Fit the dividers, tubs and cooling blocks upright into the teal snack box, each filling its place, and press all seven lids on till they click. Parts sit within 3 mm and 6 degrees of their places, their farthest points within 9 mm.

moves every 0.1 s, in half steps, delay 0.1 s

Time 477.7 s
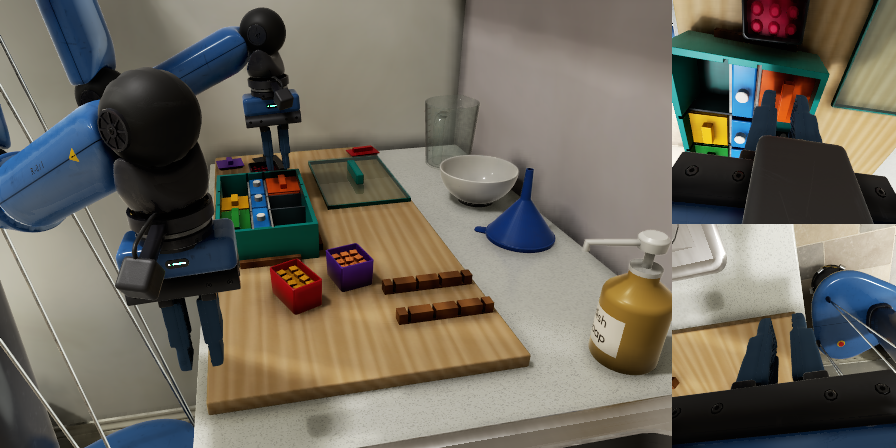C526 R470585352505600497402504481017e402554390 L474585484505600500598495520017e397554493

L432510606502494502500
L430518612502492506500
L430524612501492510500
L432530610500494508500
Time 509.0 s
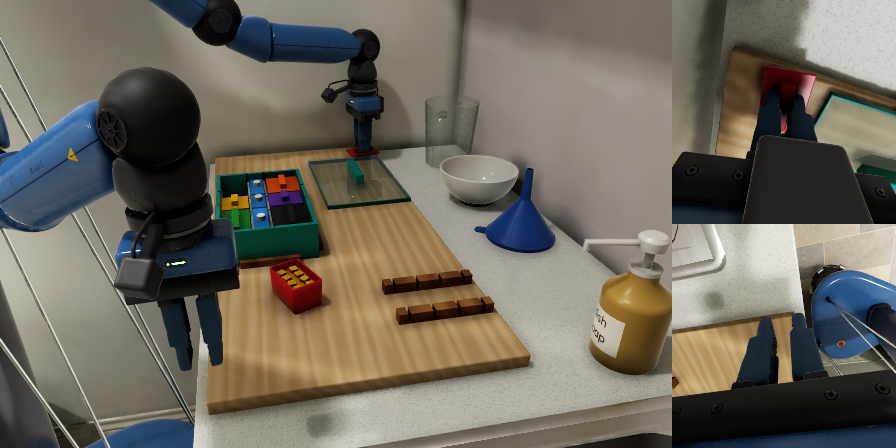C526 R470585352505600497402504481017e402554390 L517602554500600500533500406011e446525522

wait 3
L500494500
L500482500
L500456498
L498434494
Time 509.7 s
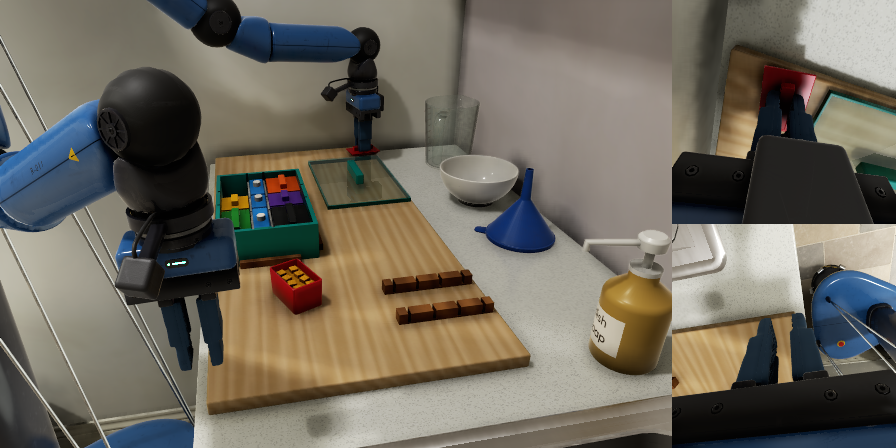C526 R470585352505600497402504481017e402554390 L517601554501600500533500406010e445526522

L495424476500506500500
L489430451500514502500
L483450421500522502500
L480472395498526502500
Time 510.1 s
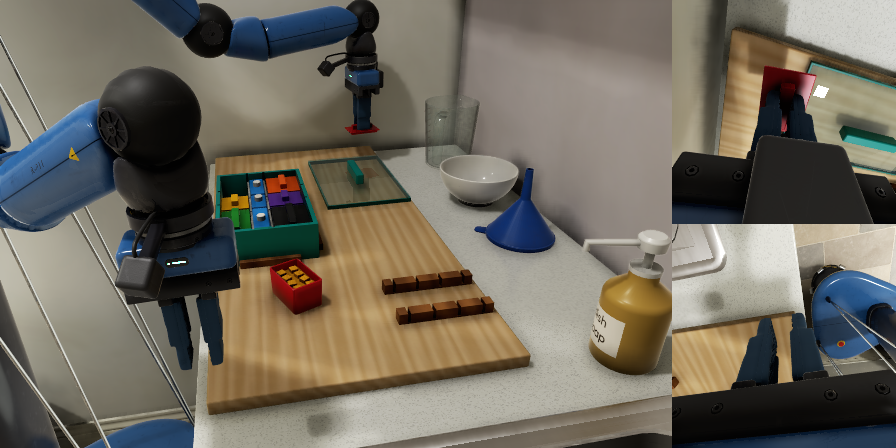C526 R470585352505600497402504481017e402554390 L516586548501600500528500404010e441530518

L477488381498530502500
L477496377500532500500
L477500379500532500500
L475502379498530500500
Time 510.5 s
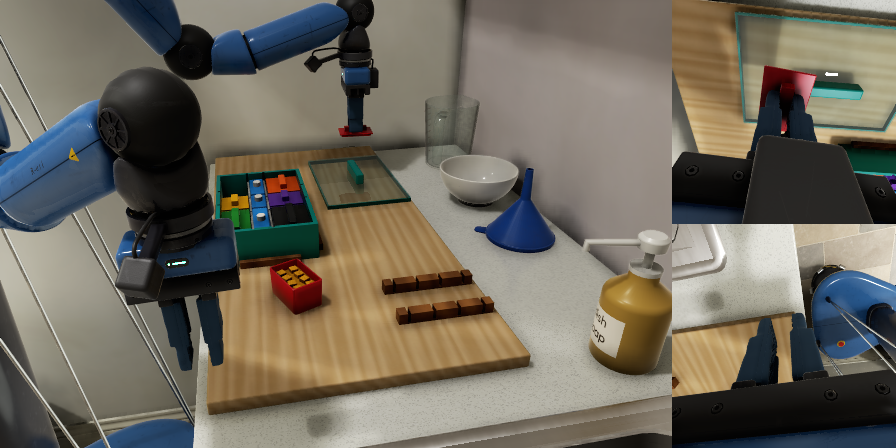C526 R470585352505600497402504481017e402554390 L511582524501600500506500400010e434539506

L475502379498530500500
L477500379500530502500
L477500379500530502500
L477500379498532500500
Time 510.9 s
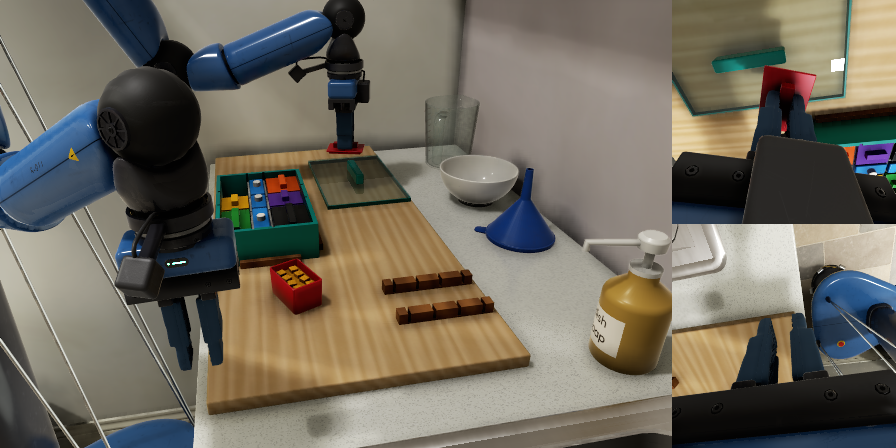C526 R470585352505600497402504481017e402554390 L506582497500600500483501401010e428543495

L477500379498532500500
L477500381500530500500
L477500381500530500500
L477500381498530500500
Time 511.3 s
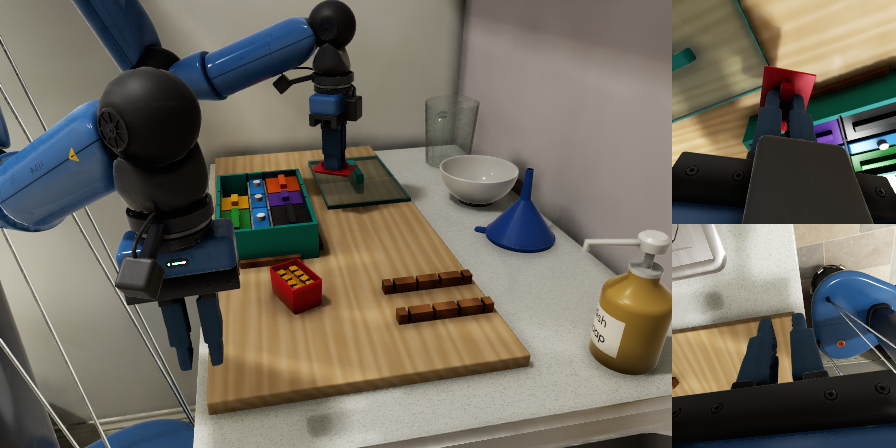C526 R470585352505600497402504481017e402554390 L501582470500600501460501408010e425544486

L477500381498530500500
L477500381498532500500
L477502379498532500500
L477504379500530500500
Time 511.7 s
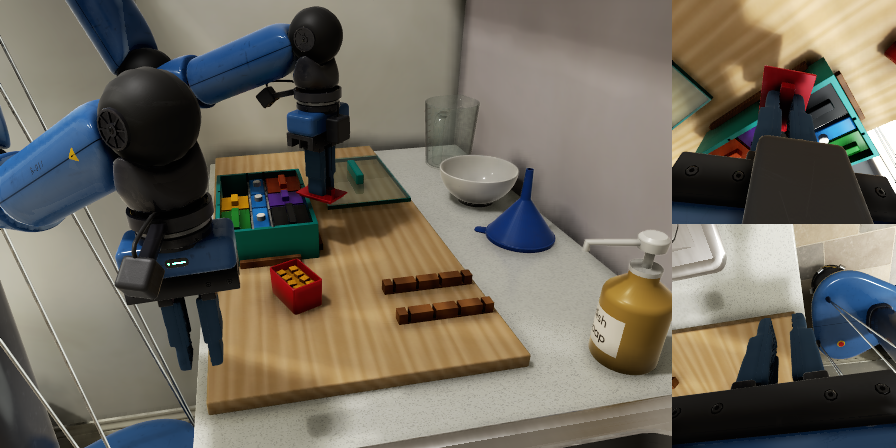C526 R470585352505600497402504481017e402554390 L496582444500600500440500420010e425543476

L477506381500530500500
L478508387498528500500
L480508403498524500500
L486506423498520500500
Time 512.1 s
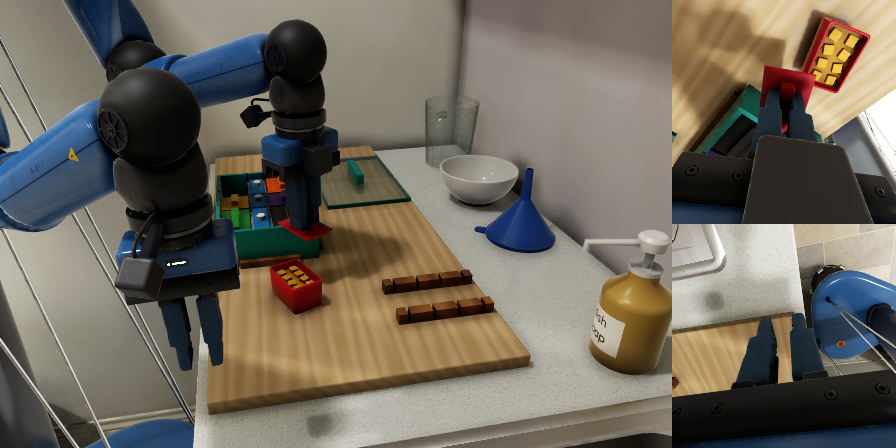C526 R470585352505600497402504481017e402554390 L490584418500600500423500436010e427538464

L491504452498514500500
L497502478
L500500494500502500500
hold
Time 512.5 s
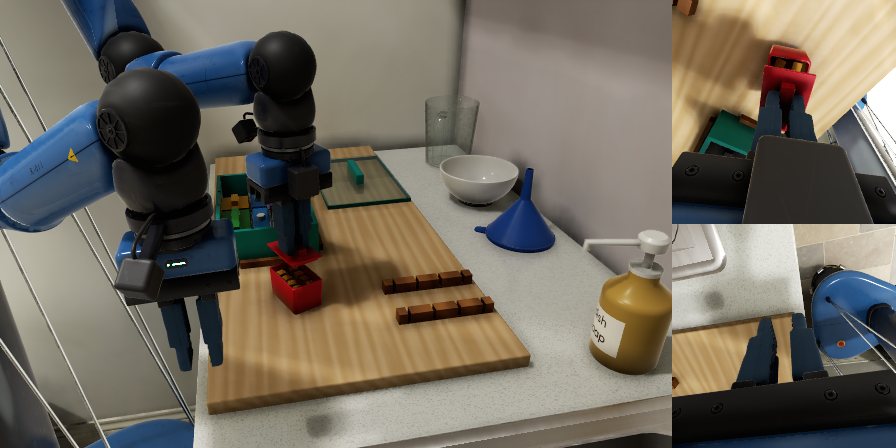C526 R470585352505600497402504481017e402554390 L488585406500600500417500445010e428534457

hold
hold
L498502500
L498508500
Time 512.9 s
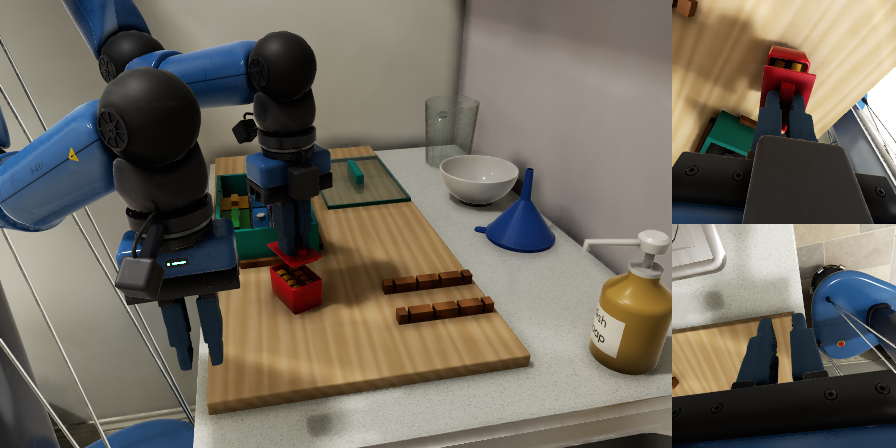C526 R470585352505600497402504481017e402554390 L488585406500600500416500445010e428534457

L498516500
L498522500
L498524500
L500522500
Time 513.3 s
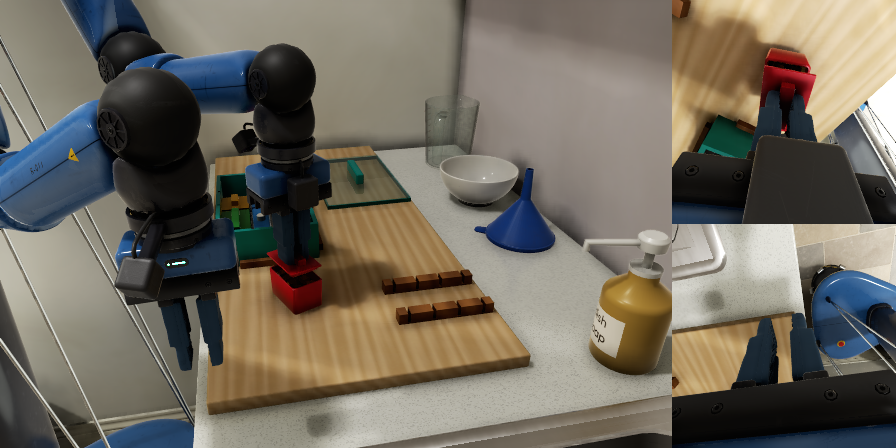C526 R470585352505600497402504481017e402554390 L488589406500600500417500445010e427534457

L500518500
L500514500
L500510500
L500512500
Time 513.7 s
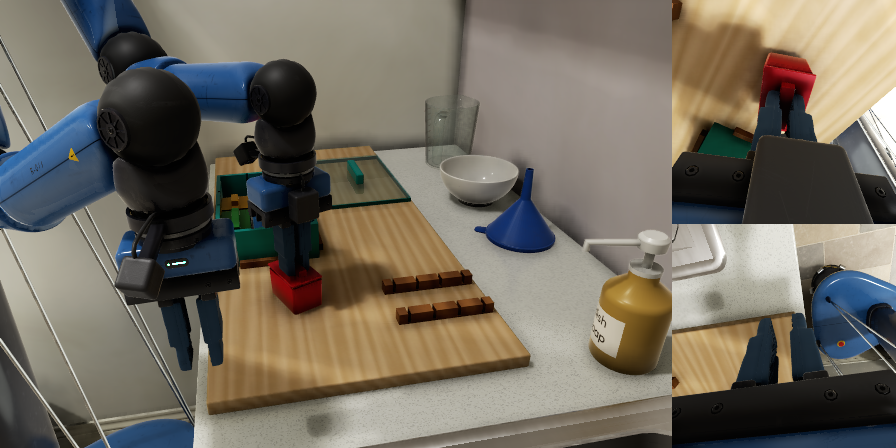C526 R470585352505600497402504481017e402554390 L488593406500600500417500445010e427534457

L500514500
L498522500
L498530500
L498536500
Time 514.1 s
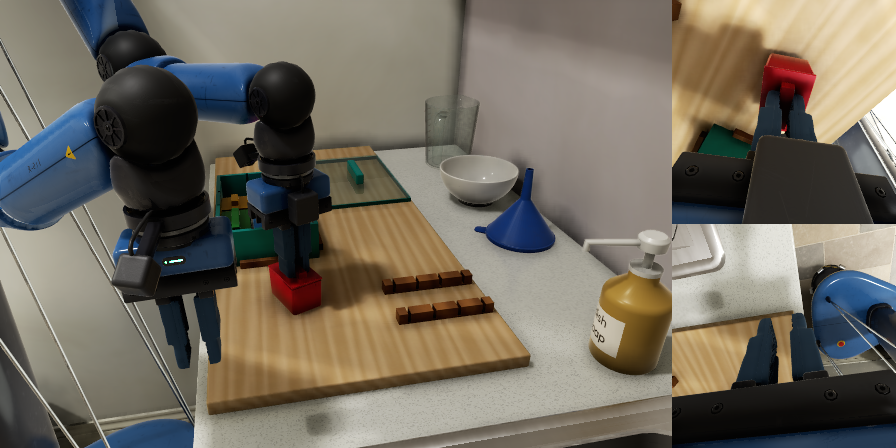C526 R470584353505600497402504481017e402554390 L488593405501600500417500445010e428534457

L498540502
L498544502
hold
hold
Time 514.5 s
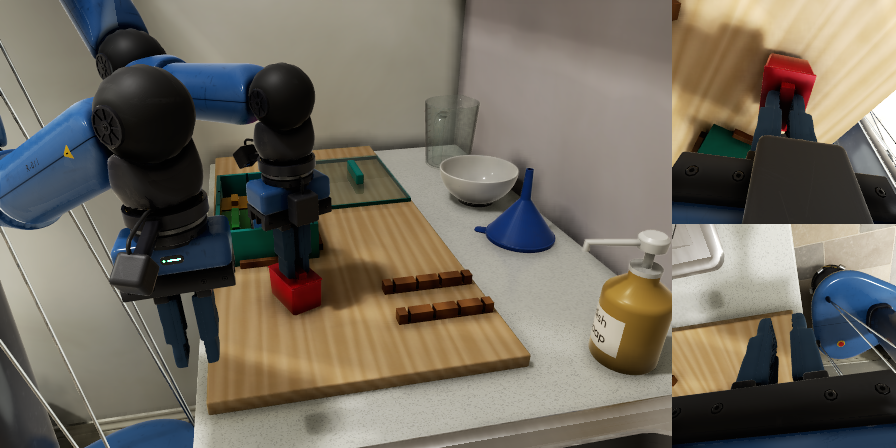C526 R469584353505600497402504481017e402554390 L488593405501600500417501445010e428534457

L500534500
L500522500
L498492500
L498458502
L498424506
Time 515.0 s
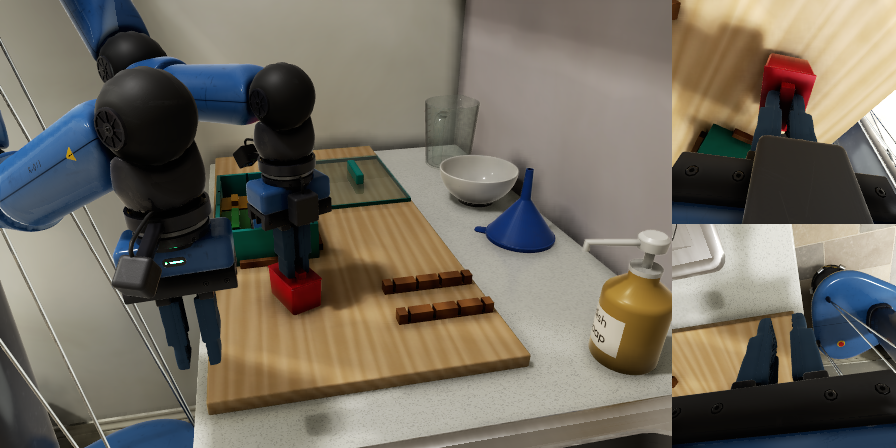C526 R470585352505600497402504481017e402555390 L488593406500600500417500445010e427535457

L489414521500504500500
L475426550500508498500
L462448578498512498500
L453472595493514490500
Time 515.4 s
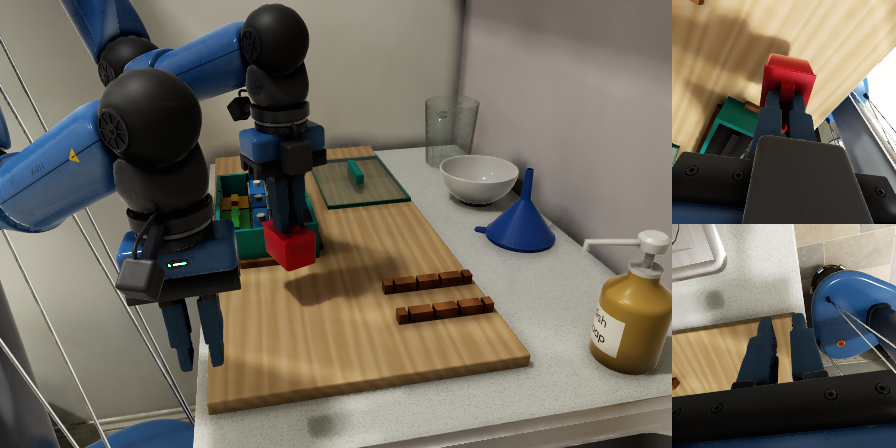C526 R470585352505600497402504481017e402554390 L486577410501600500415501448010e425537460

L450490603489514483500
L446500609491516482500
L442502613495518484500
L442502615501518488500
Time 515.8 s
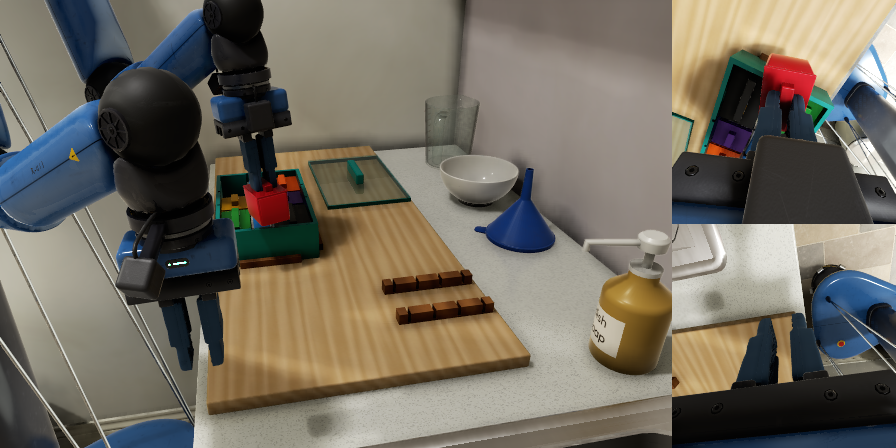C526 R470585352505600497402504481017e402554390 L475573432511599492410506457010e409549478

L444504613504518492500
L446508611506518494500
L448510609510516497500
L456510599510514499500
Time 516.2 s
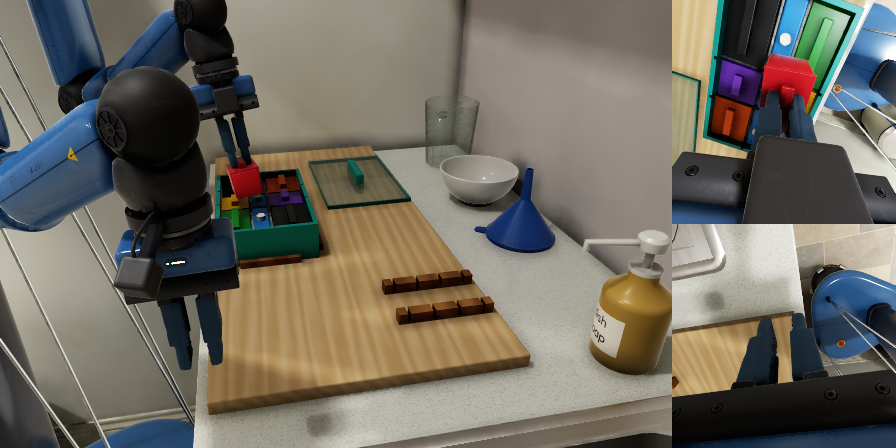C526 R470585352505600497402504481017e402554390 L463574457517598491406514470010e389554492

L462508580508512500500
L473506556506508502500
L488504529504504502500
L497502512
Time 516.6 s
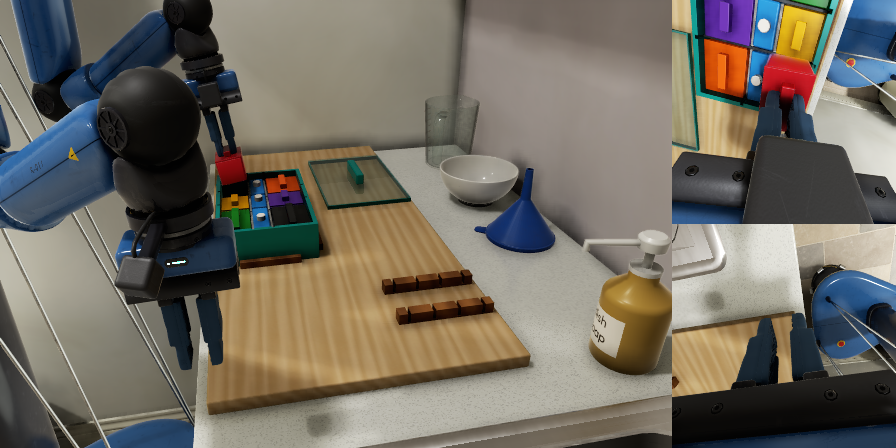C526 R470584352505600497402504481017e402554390 L454575475517598495403515479010e376554497

hold
hold
hold
L500502500
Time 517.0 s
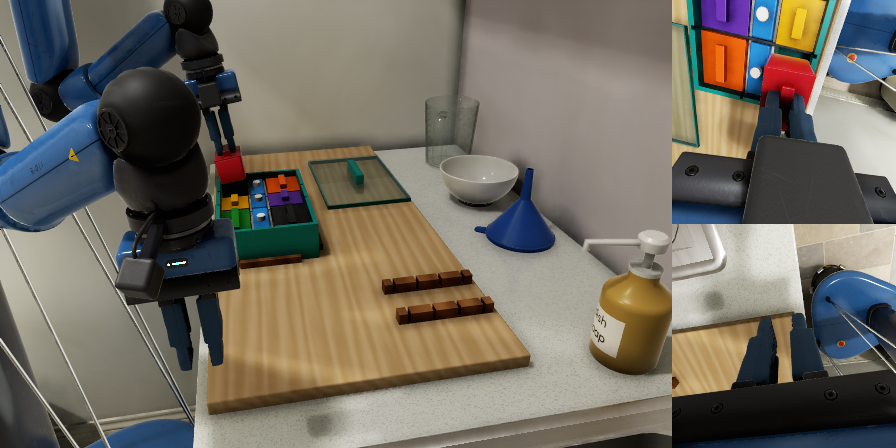C526 R470585352505600497402504481017e402554390 L454575476516599495403515480010e376554497

L500508498502502502500
L500518498502502506500
L502526500503500510500
L504530500503500512500
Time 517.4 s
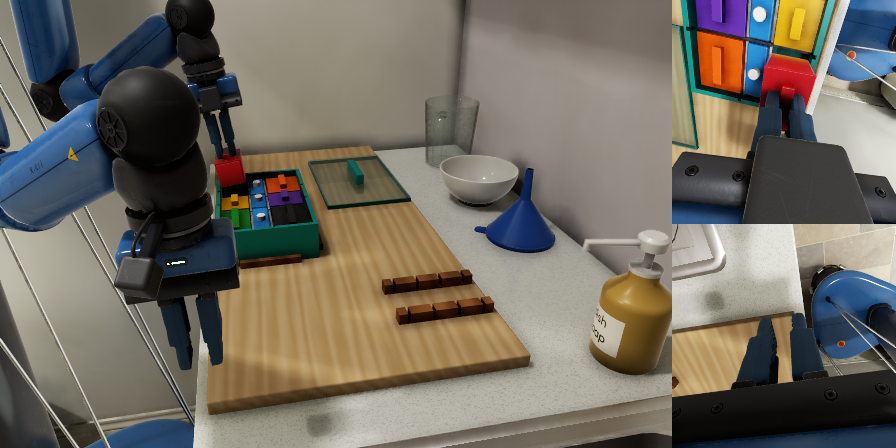C526 R470585352505600497402504481017e402554390 L454578476514599496403513481010e376554497

L504532500503500512500
L502532500503500510500
L502532500503500510500
L502530498503500510500
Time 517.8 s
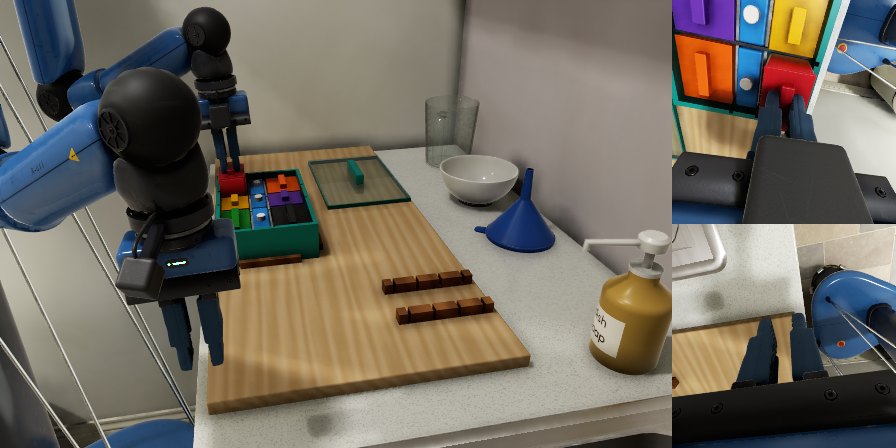C526 R470585352505600497402504481017e402554390 L455585476505600498402505481010e379554496

L502528498502500508500
L502522500
L500516500
L498510500
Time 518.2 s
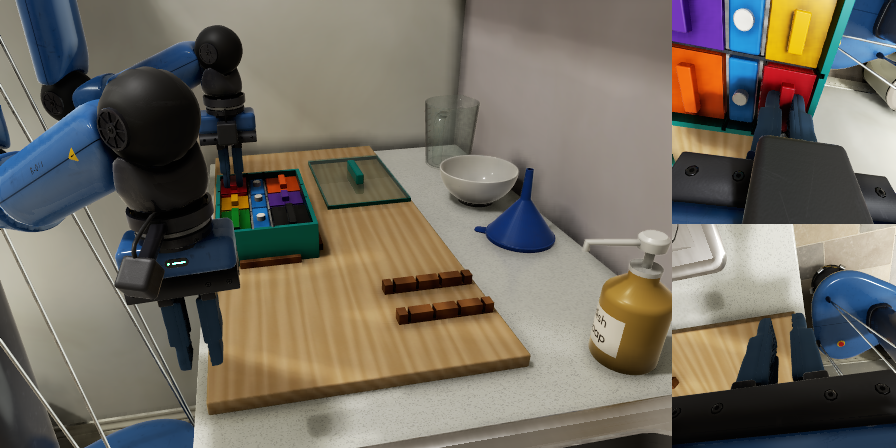C526 R470585352505600497402504481017e402554390 L456591476500600500402500481010e381554495

hold
L500502500
hold
hold
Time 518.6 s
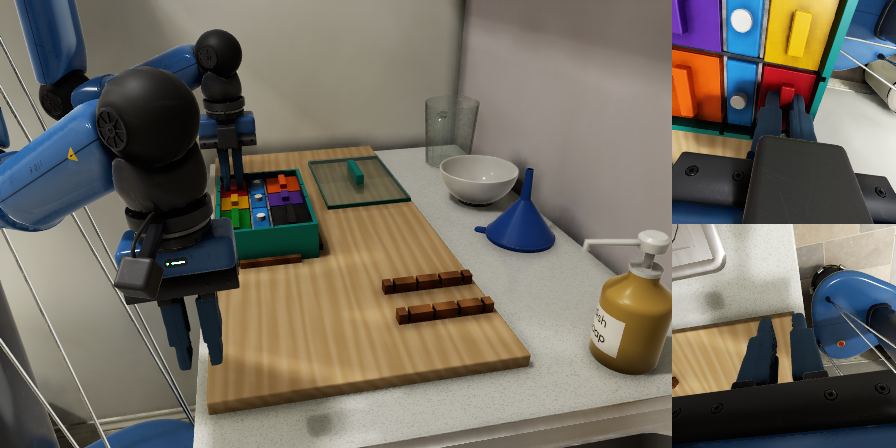C526 R470585352505600497402504481017e402554390 L455592476500600500402500481010e381554496

L500500500500500500500
hold
hold
hold
L500500500500500500510
L500500500500500500507
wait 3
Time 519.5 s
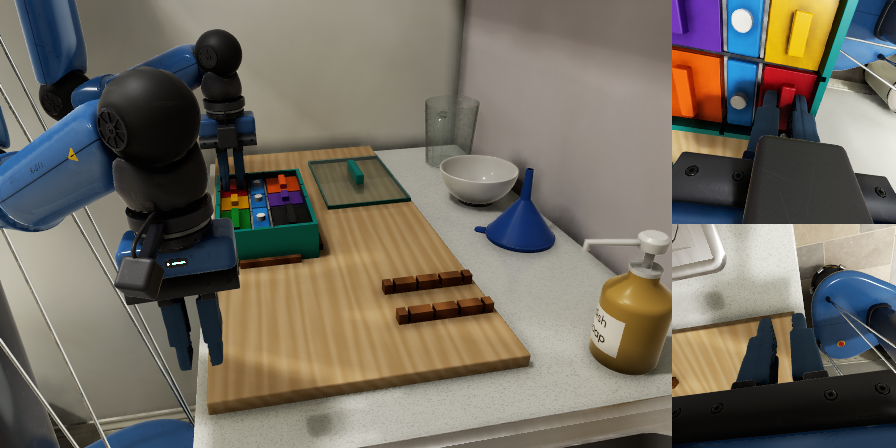C526 R470585352505600497402504481017e402554390 L455592476500600500402500481017e381554496

hold
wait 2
L500492500
L500482502
L504468504500500494500
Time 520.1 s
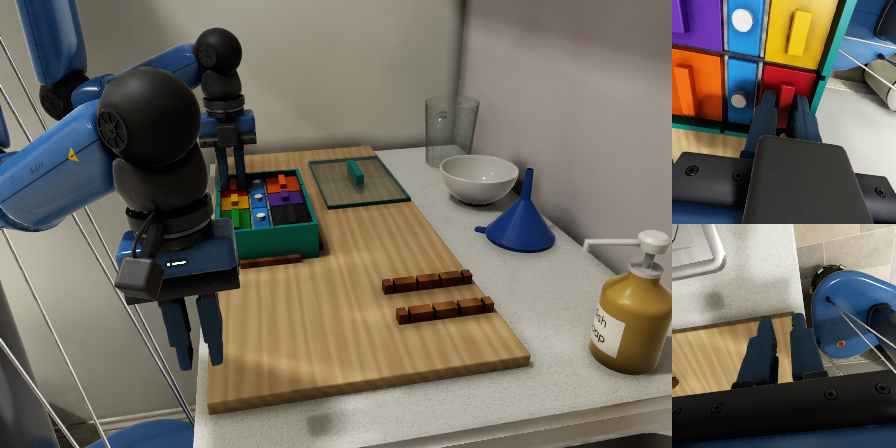C526 R470585352505600497402504481017e402554390 L455591476500600500402500481017e381554495

L512460507497500490516
L539470524498500492500
L569484544500500496500
L591496559502498500500
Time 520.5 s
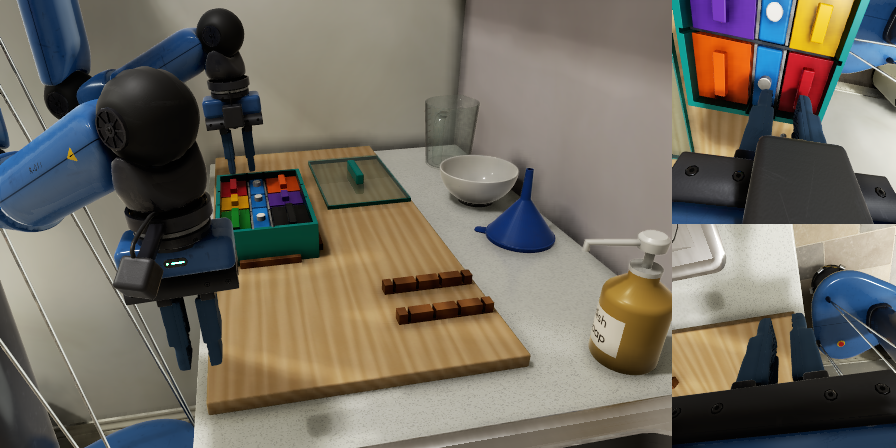C526 R470584352505600497402504481017e402554390 L462584480506600498402505481030e383554495

L606502566502498504500
L610508570502500508500
L610512570503500510500
L608516570
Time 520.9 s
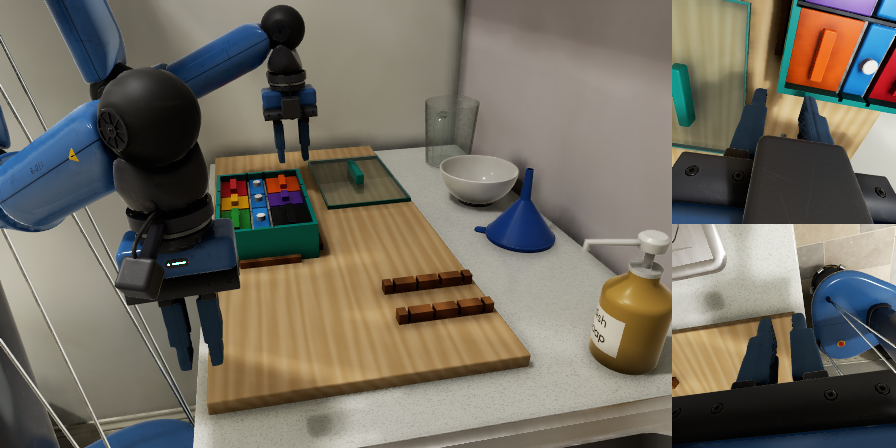C526 R470585352505600497402504481017e402554390 L485585494501600499402501481033e404552494

L604518568
L591518559
L577514548
L550508529
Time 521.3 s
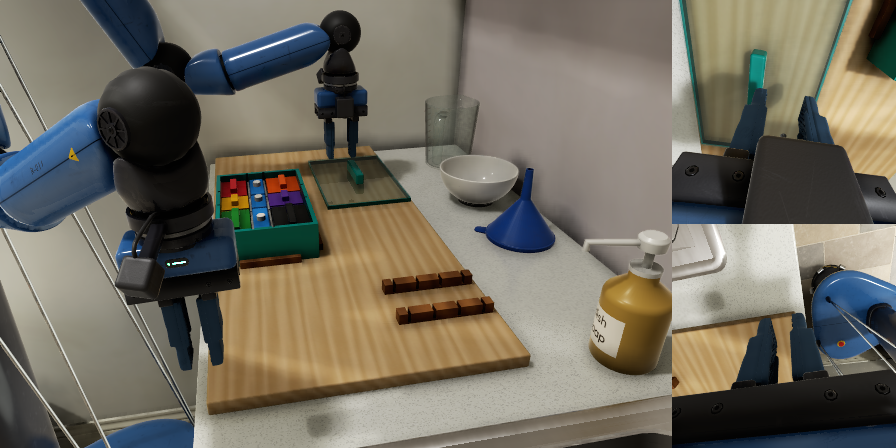C526 R470585352505600497402504481017e402554390 L506589508499600500402499480033e426544499

L523504513
L506502504
hold
hold
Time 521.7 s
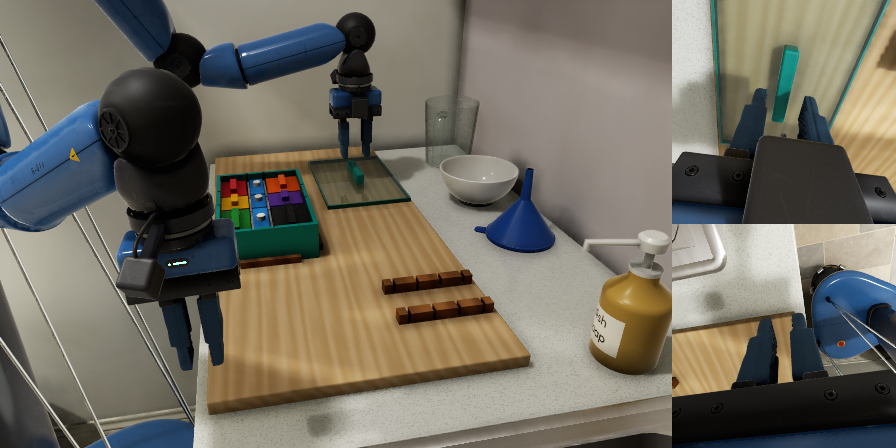C526 R470585352505600497402504481017e402554390 L511590511500600500402500480033e432540501

hold
L502506500
L502512500
L500520500
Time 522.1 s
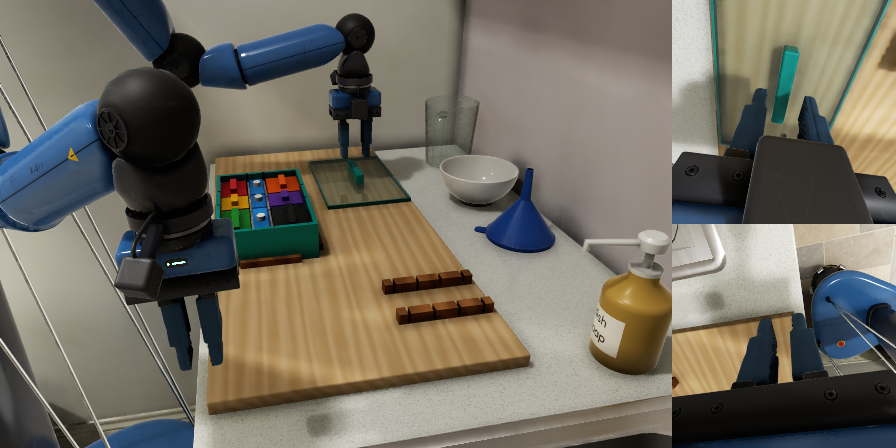C526 R470585352505600497402504481017e402554390 L511591511500600500402500480033e432540501

L498528500
L498534500
L498532500
L500528500
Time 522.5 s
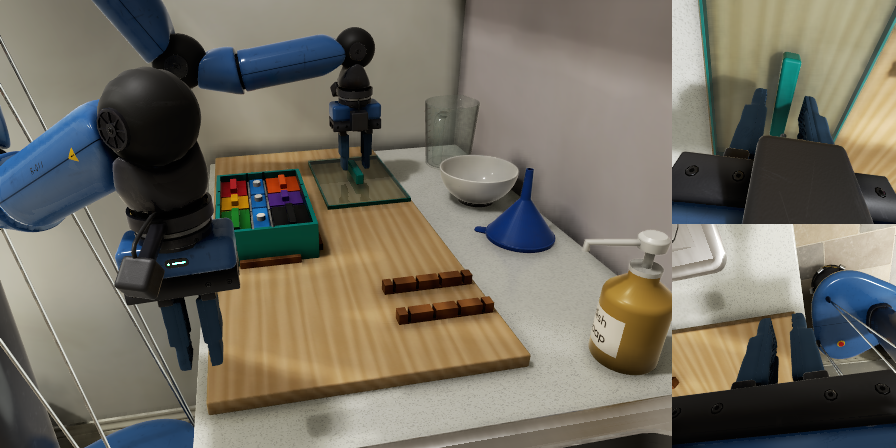C526 R470585352505600497402504481017e402554390 L511598511500600500402500480033e432541501

L500524500
L500514500
L500506500
L500502500
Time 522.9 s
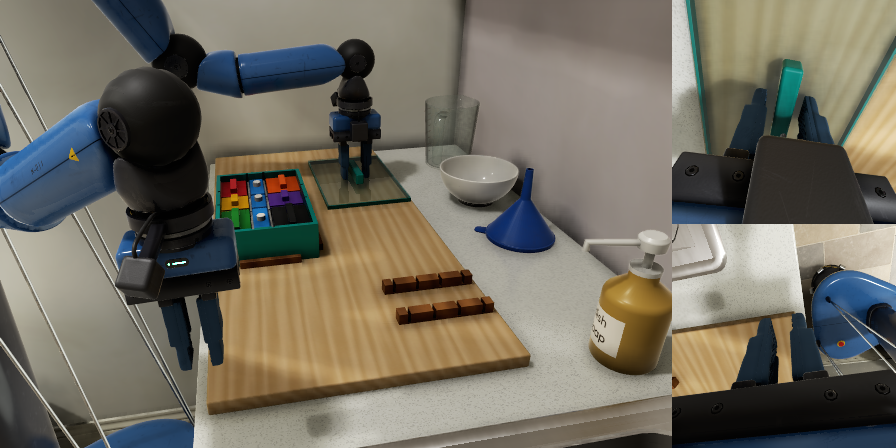C526 R470585352505600497402504481017e402554390 L511602511500600500402500480033e432541501

L500502500500500500466
hold
hold
hold
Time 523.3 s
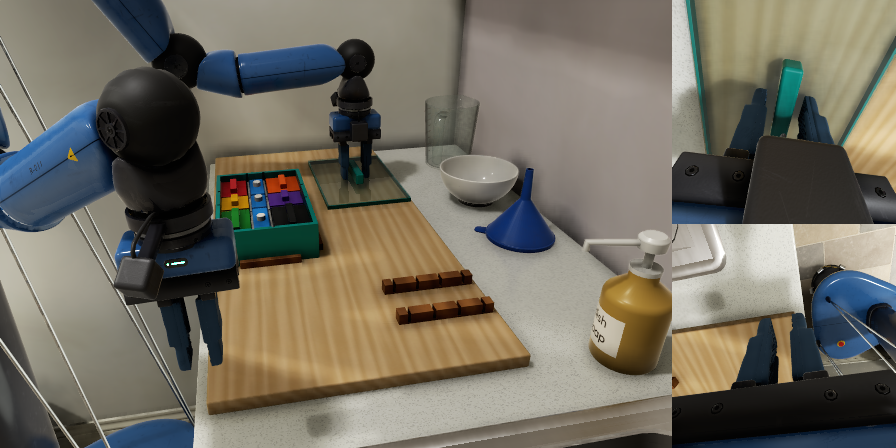C526 R470585352505600497402504481017e402554390 L511602511500600500402500480032e432541501

hold
hold
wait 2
L500494500
L500484500
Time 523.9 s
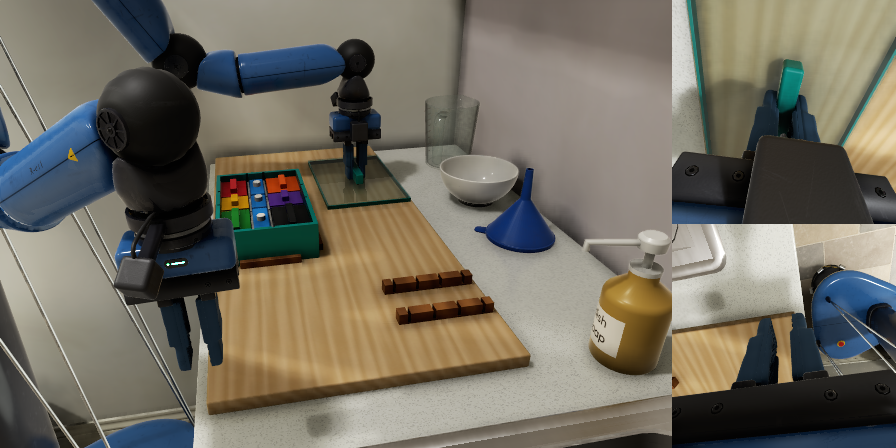C526 R470585352505600497402504481017e402554390 L511602511500600500402500480015e432541501

L500458500
L496436496
L485426483
L472432466
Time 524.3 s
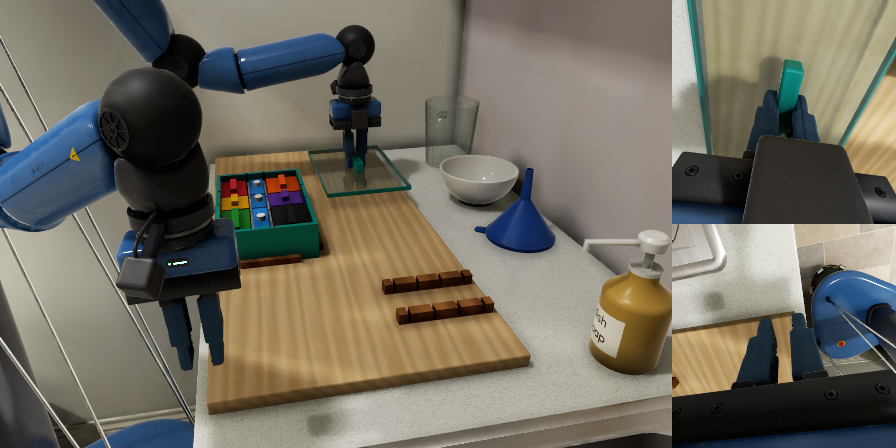C526 R470585352505600497402504481017e402554390 L511594511500600500402500480015e432541501

L455454440
L439474419
L429490410
L425496406498500498500
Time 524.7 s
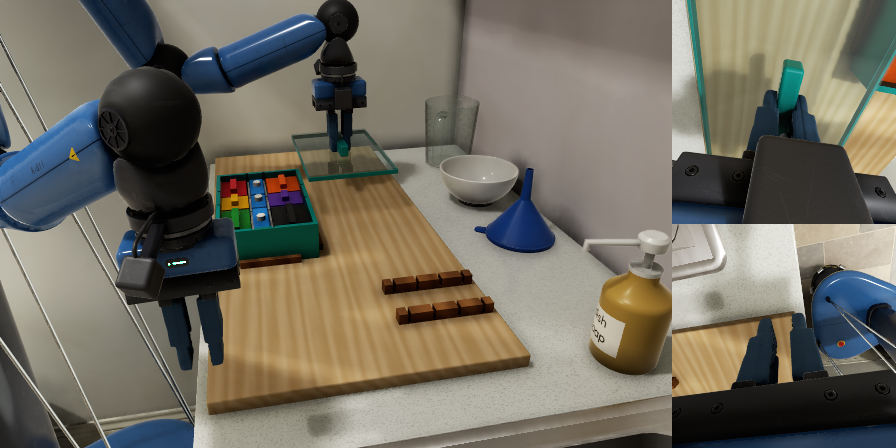C526 R470585352505600497402504481017e402554390 L502583499500600500402501480015e424545496

L424500404498500496500
L425502406498500494500
L427502406498502494500
L429500410496502496500
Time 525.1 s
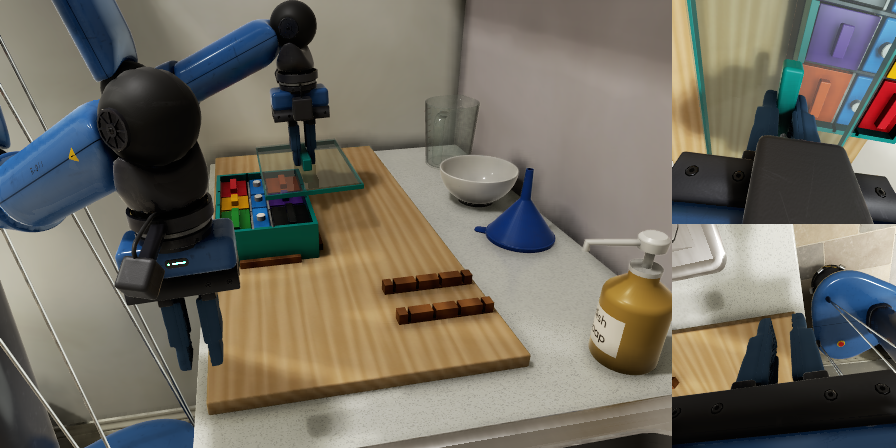C526 R470585352505600497402504481017e402554390 L485582478504600500402504480015e409551491

L440500423496500498500
L455500440
L472502462498500500500
L487500483
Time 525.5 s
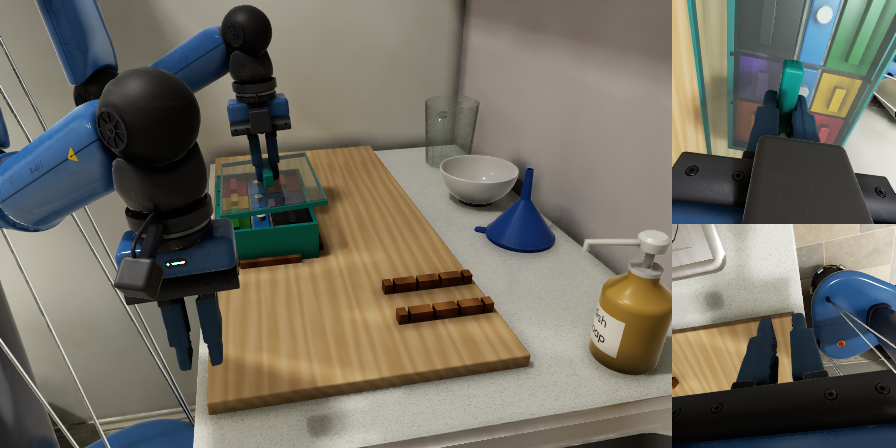C526 R470585352505600497402504481017e402554390 L472582462506600498402506481015e399553489

L496500494
L498500498
hold
hold
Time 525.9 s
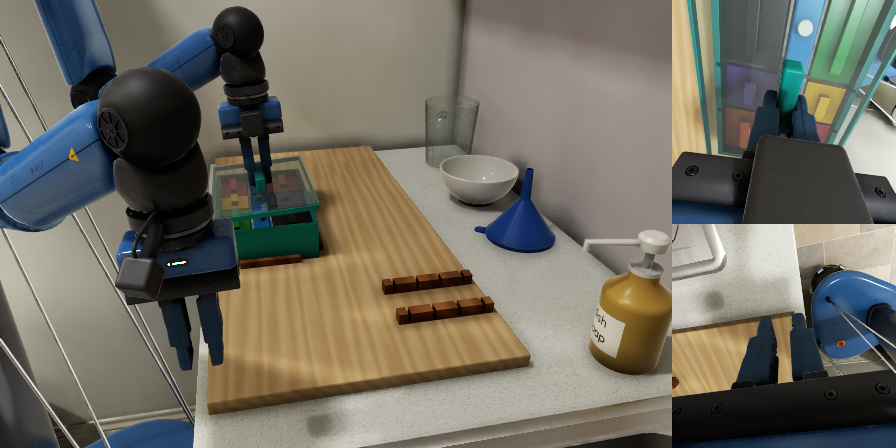C526 R470585352505600497402504481017e402554390 L470583459506600497402506481015e398553489

L500502500
L500508500500500502500
L500512502502500506500
L500514500502500506500
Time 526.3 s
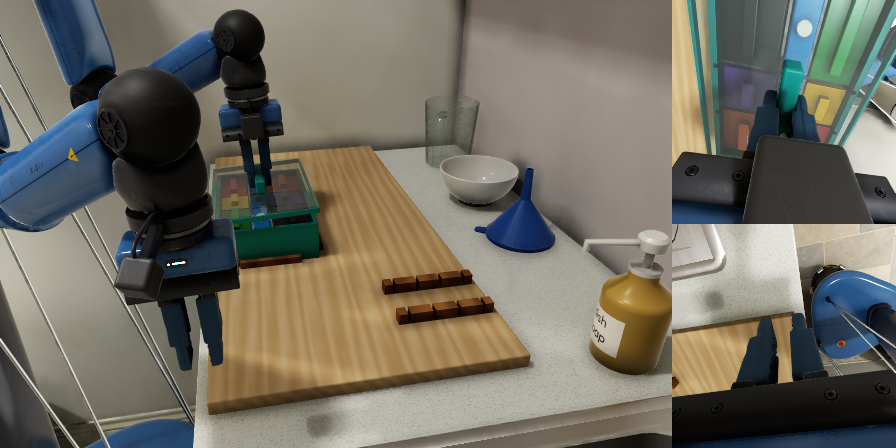C526 R470585352505600497402504481017e402554390 L470584459505600498402504481015e398553489

L500514500502500506500
L500512500502500506500
L500512500
L500512500
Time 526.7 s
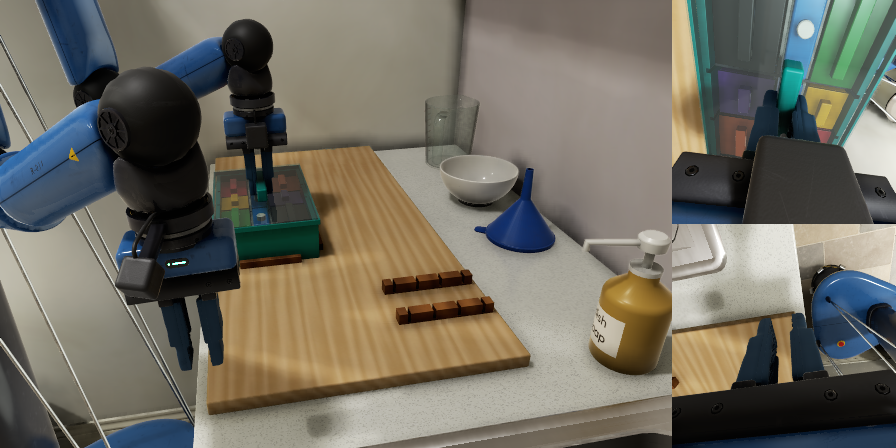C526 R470585352505600497402504481017e402554390 L470587459500600500402500481015e400553488

L500516500
L500520500500500500500
L500528500
L500534500
